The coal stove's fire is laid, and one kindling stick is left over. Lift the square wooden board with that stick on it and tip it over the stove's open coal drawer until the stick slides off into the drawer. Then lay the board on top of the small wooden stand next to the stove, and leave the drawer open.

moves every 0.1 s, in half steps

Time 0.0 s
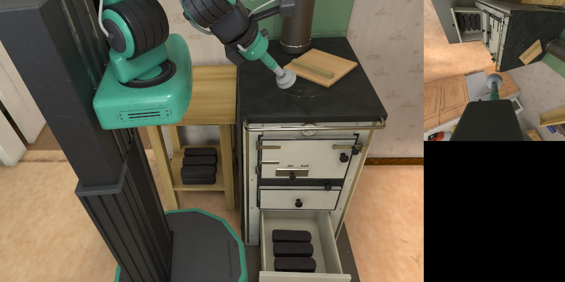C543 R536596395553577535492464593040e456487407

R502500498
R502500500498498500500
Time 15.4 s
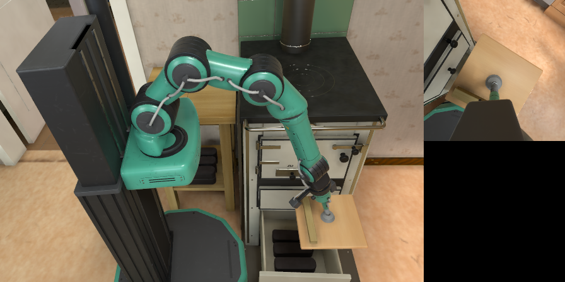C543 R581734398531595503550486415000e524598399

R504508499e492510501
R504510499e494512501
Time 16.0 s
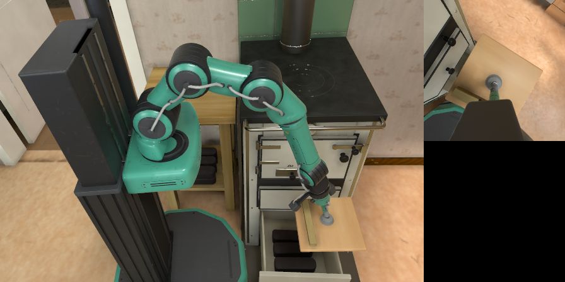C543 R581738398531595503550486415000e524602399

R502508500e494508501
R502508498e494508501
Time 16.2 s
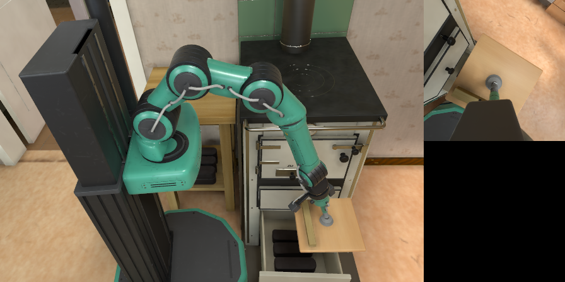C543 R581739398531595503550486415000e524603399

R506504497e492506501
R504506499e494508501
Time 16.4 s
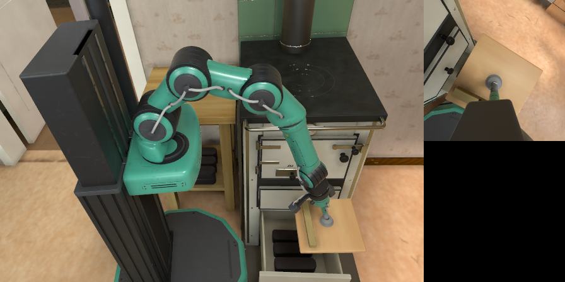C543 R581740398532595503550486415000e524603399

R502506500e494506501
R502506500e494506501
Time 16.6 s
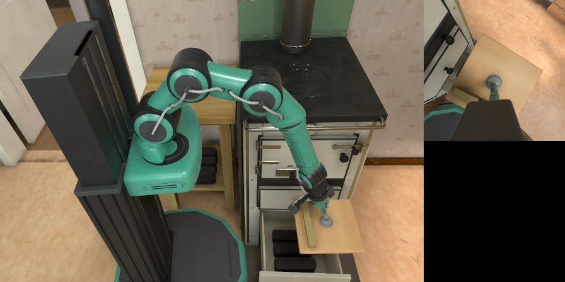C543 R581741398531595503550486415000e524604399

R504504499e494506501
R504504499e494506501
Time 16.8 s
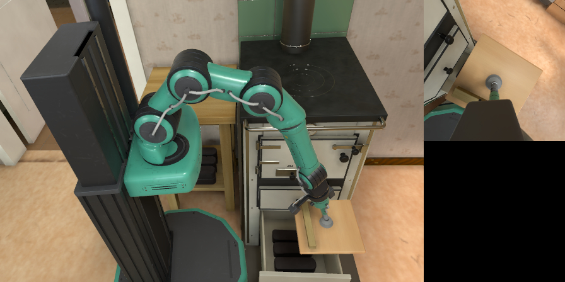C543 R581742398531595503550486415000e524605399

R504506499e494508501
R504506499e494508501
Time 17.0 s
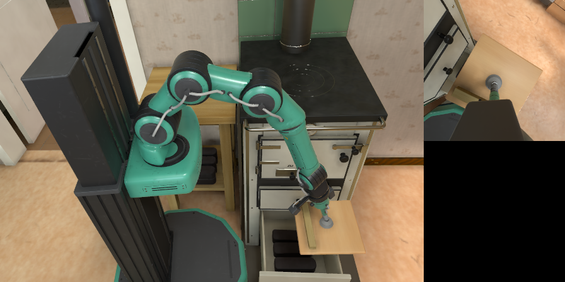C543 R581742398531595503550486415000e524606399

R502506500e494506501
R502504500e494504501
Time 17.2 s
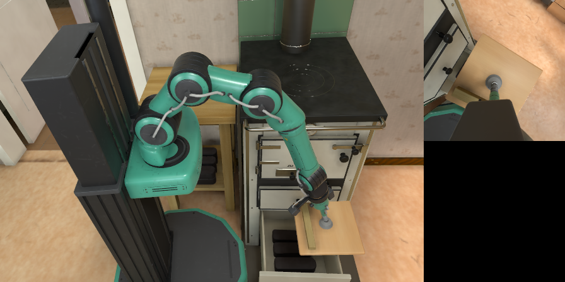C543 R581743398532595503550486415000e524607399

R504504499e494504501
R502504500e494506501
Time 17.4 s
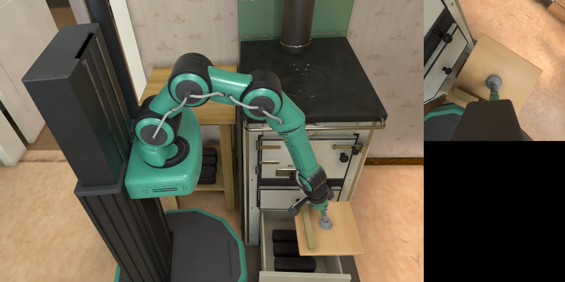C543 R581744398531595503550486415000e524608399

R504504499e494504501
R504504499e494504501
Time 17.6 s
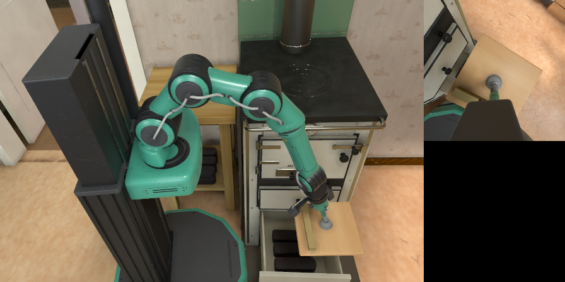C543 R581745398531595503550486415000e524608399

R502504498e494506501
R502504498e492504501
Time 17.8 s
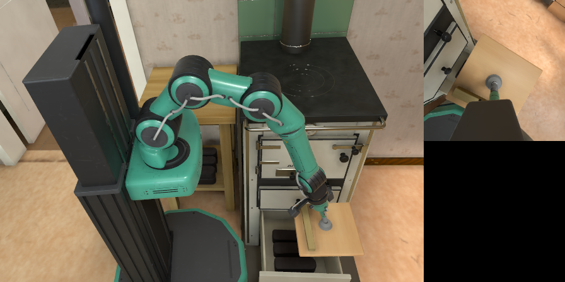C543 R581745398531595503550486415000e524609399

R504504499e494506501
R504506499e494506501
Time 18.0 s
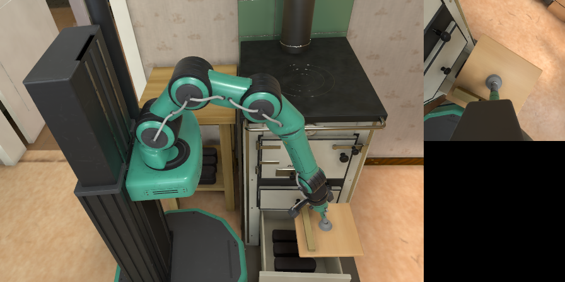C543 R581746398531595503550486415000e524610399

R504506499e494508501
R502508500e494508501
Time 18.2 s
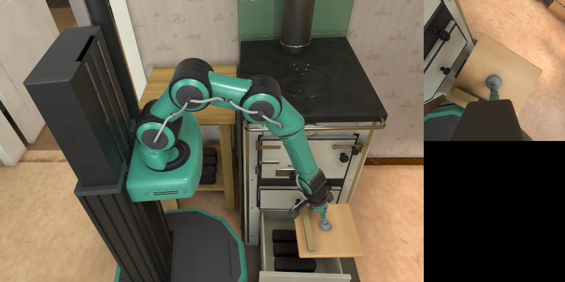C543 R581747398531595503550486415000e524611399

R502506500e494506501
R502504500e494504501
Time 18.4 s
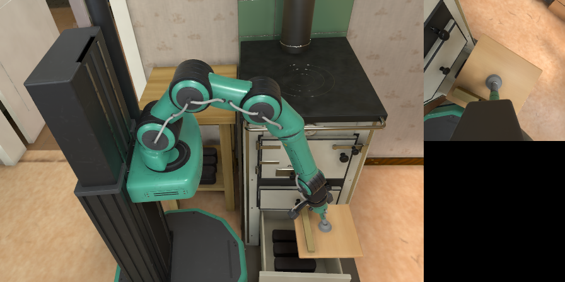C543 R581748398531595503550486415000e524612399

R504504499e494504501
R504504499e494504501
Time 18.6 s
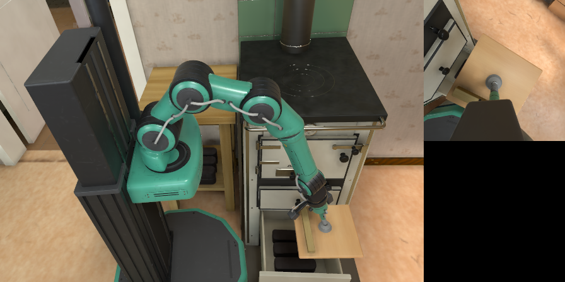C543 R581749398532595503550486415000e524612399

R502506500e494506501
R502504500e494506501
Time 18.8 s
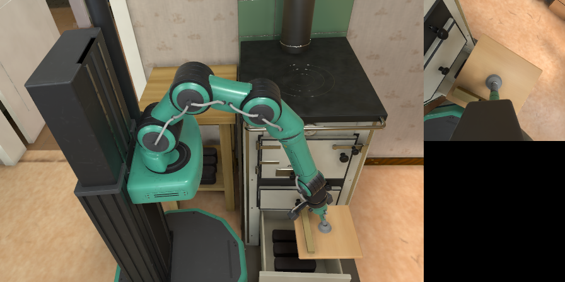C543 R581750398531595503550486415000e524613399

R504502499e494504501
R504502499e494502501
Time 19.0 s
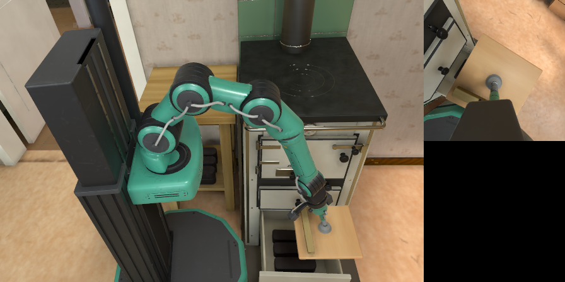C543 R581750398532595503550486415000e524614399

Re494502501
R502504498e494504501
